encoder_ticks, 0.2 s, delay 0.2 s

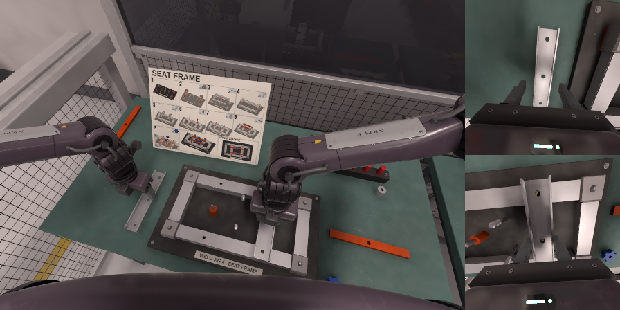R joints 86 28 -117 114 -64 -15 6, 344 -89 78, 0 -1 -100, -21 -98 0, 43. L joints 82 59 -116 99 -57 -9 -64, 421 312 43, 0 0 -100, -21 -98 0, 68. Torso joints 884. Base. Head 3 56. Camera 128 5 713, 56 2 -83, 4 -100 0
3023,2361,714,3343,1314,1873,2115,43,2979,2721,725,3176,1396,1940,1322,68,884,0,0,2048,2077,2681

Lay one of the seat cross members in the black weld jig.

3010,2357,707,3328,1326,1863,2103,34,2979,2721,725,3176,1396,1940,1322,68,884,0,0,2048,2077,2681
